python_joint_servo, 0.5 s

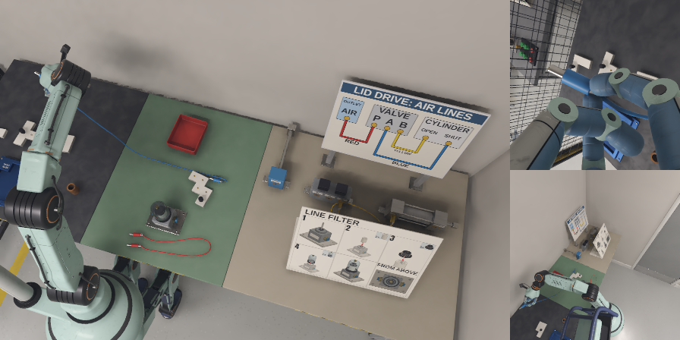R joints -9 6 73 45 71 109, 506 248 378, 23 73 -64, -20 -61 -77, 15, tips 0 28 101, 8 0 141, -10 3 143. Torso joints 154. Base. Camera -14 -581 1408, 37 11 -92, 28 -96 0
arm.servo_j([-0.159, 0.098, 1.266, 0.786, 1.231, 1.897])
arm.gripper.move(0.015)
arm.move_thumb(0.000, 0.028, 0.101)
arm.move_index(0.008, 0.000, 0.141)
arm.move_middle(-0.010, 0.003, 0.143)
torso.move(0.154)
base.move(0.000, 0.000, 0.000)

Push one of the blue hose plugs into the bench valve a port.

arm.servo_j([-0.194, 0.097, 1.229, 0.787, 1.225, 1.944])
arm.gripper.move(0.014)
arm.move_index(-0.009, -0.002, 0.131)
arm.move_middle(0.007, 0.000, 0.133)
